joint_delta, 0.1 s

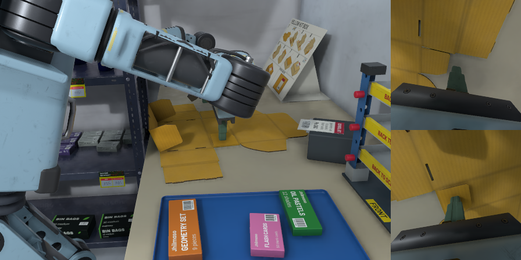R joints 81 20 -82 82 64 -75 88, 516 -57 20, 7 14 -99, 45 88 16, 0. L joints 81 8 -45 38 42 -89 -8, 641 202 41, -1 0 -100, 45 89 -1, 0. Torso joints 459. Base. Camera -72 -806 454, 50 77 -40, 82 -56 -5

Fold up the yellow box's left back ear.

R497499498495498503498501 L507470499420493550479501 B500500500
